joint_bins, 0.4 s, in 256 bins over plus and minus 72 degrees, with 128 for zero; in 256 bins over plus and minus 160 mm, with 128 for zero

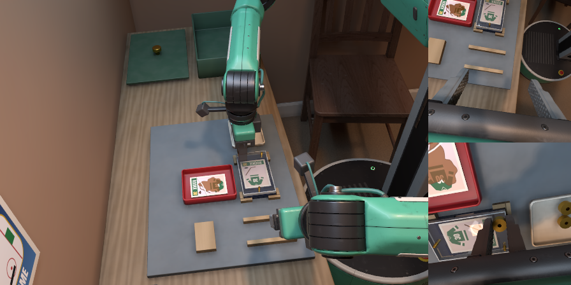R joints 64 0 -89 74 -116 84 78, 543 124 851, 0 0 -100, -5 -100 0, 19. L joints 23 72 -30 97 -70 80 -83, 494 425 976, -3 -61 -79, -100 6 -1, 90. Torso joints 726. Camera 681 830 1603, -7 -71 -70, -99 15 -6

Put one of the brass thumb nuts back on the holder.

120 128 139 129 116 135 205 0 128 128 128 128 128 128 128 208 128
